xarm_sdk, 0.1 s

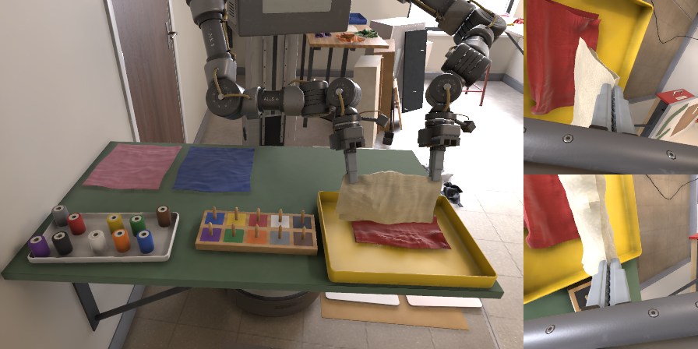R 562 9 178, 55 -4 -84, 81 -23 54, 2. L 619 202 189, 50 -22 -84, 81 -23 54, 2. Base. Camera 1188 -407 664, -80 23 -55, 27 96 1
right.set_servo_cartesian([561.8, 9.0, 178.3, 147.2, -5.5, 77.6])
right.set_gripper_position(18)
left.set_servo_cartesian([618.7, 201.6, 188.9, 147.1, 3.5, 71.7])
left.set_gripper_position(16)
base.move(0.0, 0.0, 0.0)

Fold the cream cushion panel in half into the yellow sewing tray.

right.set_servo_cartesian([587.3, 10.3, 176.0, 146.5, -6.0, 77.4])
right.set_gripper_position(0)
left.set_servo_cartesian([647.2, 202.7, 186.6, 146.6, 3.5, 71.2])
left.set_gripper_position(6)
base.move(-0.1, 0.0, 0.0)
